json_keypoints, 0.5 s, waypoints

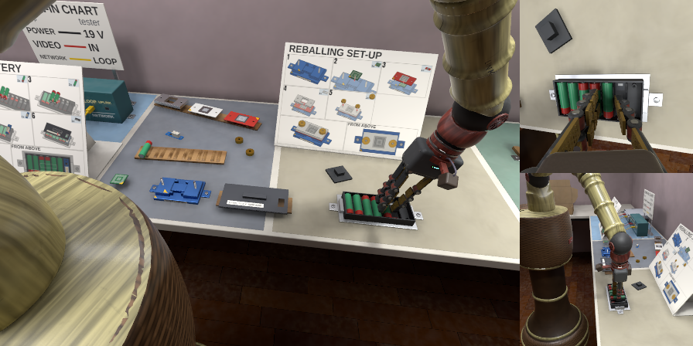R 574 -409 39, -5 24 -97, 29 -93 -24, 29. Base. Camera 20 -302 569, 67 28 -69, 41 -91 2
{"arm": {"points": [580.8, -437.4, 155.4, 567.2, -386.3, 45.0, 581.2, -431.4, 33.1]}, "base": [0.0, 0.0, 0.000]}

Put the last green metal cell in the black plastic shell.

{"arm": {"points": [574.5, -377.2, 223.8, 562.0, -330.1, 111.8, 575.2, -372.6, 101.8]}, "base": [0.1, -0.1, 0.000]}
